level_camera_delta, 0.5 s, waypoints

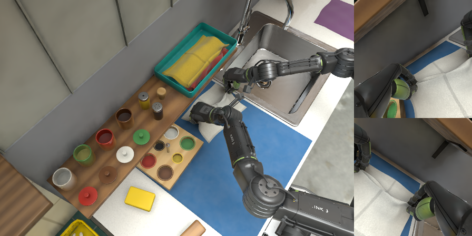R 219 983 678, -13 99 -3, -79 -8 61, 0, tips 16 32 125, 21 46 124, 3 47 125, -13 47 122, -28 49 109. L 103 981 539, -2 99 13, 78 9 -61, 0, tips 16 -44 122, 20 -59 125, 4 -57 125, -13 -52 122, -27 -54 109. Base. Camera 1038, 0 88 48, 100 0 0

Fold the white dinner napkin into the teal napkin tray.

R500498500t502528490i499488494m502493496r500500500l500501500 L501499500500500500500t502483492i500515494m501506498r500500500l499500500 B500500500
